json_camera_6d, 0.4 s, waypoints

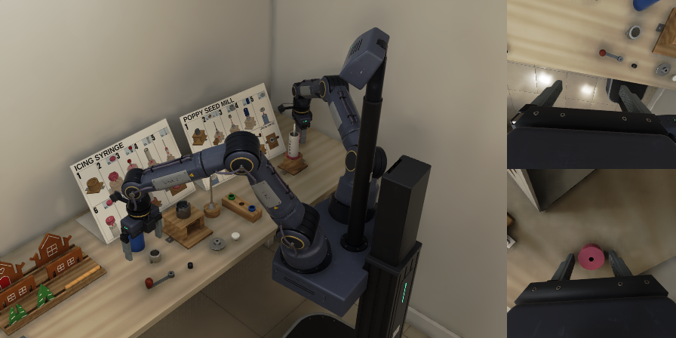R 200 -142 2733, 0 81 59, -25 -57 78, 65. L -320 221 1857, 0 81 59, 60 -47 64, 110. Base. Camera 2322, 1 -81 -59
{"right": {"position": [0.200, -0.142, 2.733], "rotation": [-0.968, 0.147, -0.205, -0.253, -0.569, 0.783], "gripper": 0.065}, "left": {"position": [-0.320, 0.221, 1.857], "rotation": [-0.796, -0.360, 0.486, 0.605, -0.468, 0.644], "gripper": 0.110}, "base": [0.000, 0.000, 0.000]}

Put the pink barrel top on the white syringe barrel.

{"right": {"position": [0.200, -0.139, 2.735], "rotation": [-0.968, 0.146, -0.206, -0.253, -0.570, 0.782], "gripper": 0.065}, "left": {"position": [-0.320, 0.222, 1.857], "rotation": [-0.796, -0.361, 0.485, 0.605, -0.469, 0.644], "gripper": 0.110}, "base": [0.000, 0.000, 0.001]}
